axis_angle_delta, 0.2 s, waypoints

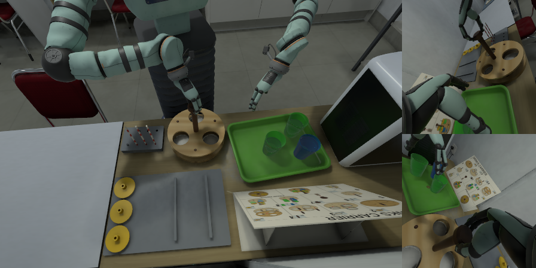R 390 -47 223, -2 0 -100, 98 22 -1, 35, tips 13 15 104, 20 63 105, 6 62 105. L 433 197 203, 0 0 -100, -49 87 0, 81, tips 13 10 103, 18 -89 104, 3 -89 105. Base. Camera 829 -149 756, -51 14 -85, 33 94 -4

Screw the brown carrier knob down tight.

right position: 0.0 0.2 0.1; rotation: -0.03 -0.11 -0.99 8.1; gripper: 2.0; thumb: 0.3 1.8 -0.4; index: -0.1 -1.1 -0.2; middle: 0.0 -1.0 -0.3
left position: 0.0 0.1 0.0; thumb: 0.0 0.0 0.0; index: 0.0 0.0 0.0
base: 0.0 0.0 0.0
